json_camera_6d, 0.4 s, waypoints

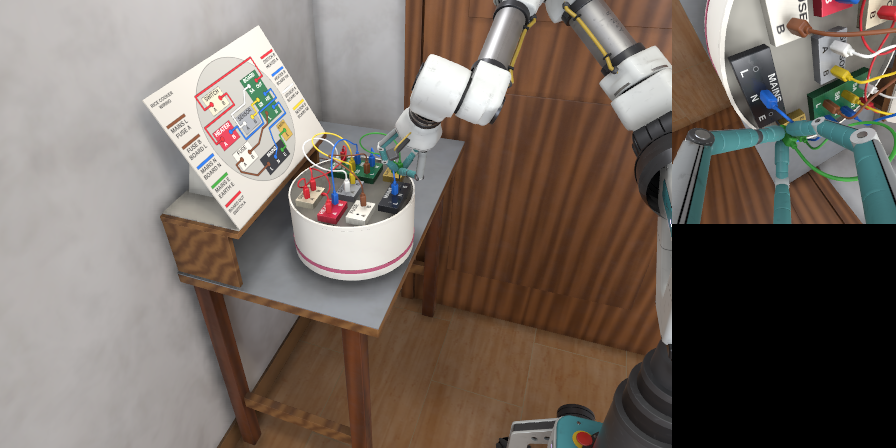R 135 -117 1108, -9 35 93, -33 -89 30, 5, tips 0 -6 197, 10 4 198, -10 3 199. Base. Camera 1553, -7 -79 -61
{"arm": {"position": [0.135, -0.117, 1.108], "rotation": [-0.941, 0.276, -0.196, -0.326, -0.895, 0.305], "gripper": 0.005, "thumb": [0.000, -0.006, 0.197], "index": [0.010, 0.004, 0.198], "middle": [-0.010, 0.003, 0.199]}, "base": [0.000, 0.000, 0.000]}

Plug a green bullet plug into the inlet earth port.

{"arm": {"position": [0.137, -0.112, 1.113], "rotation": [-0.941, 0.276, -0.198, -0.326, -0.895, 0.305], "gripper": 0.000, "thumb": [0.000, 0.002, 0.194], "index": [-0.007, -0.004, 0.191], "middle": [0.007, -0.005, 0.191]}, "base": [0.000, 0.000, 0.000]}
